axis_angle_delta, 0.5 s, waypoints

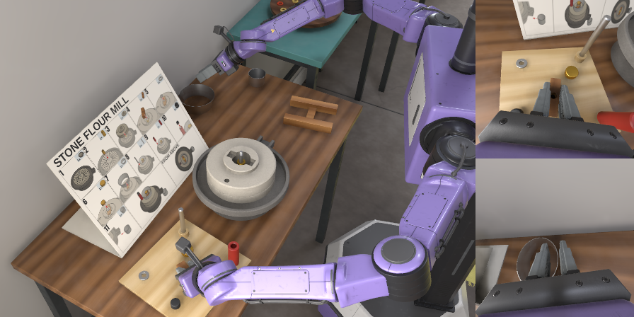R 742 -222 72, 76 12 -64, -5 -97 -24, 22. L 600 456 38, 52 -47 -72, -67 -74 0, 21. Camera 358 1040 1065, 14 -67 -72, -98 -21 0

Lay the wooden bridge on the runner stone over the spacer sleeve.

right position: 0.0 0.0 0.0
left position: -3.1 -14.5 11.8; rotation: 0.00 0.01 1.00 13.2; gripper: 0.1
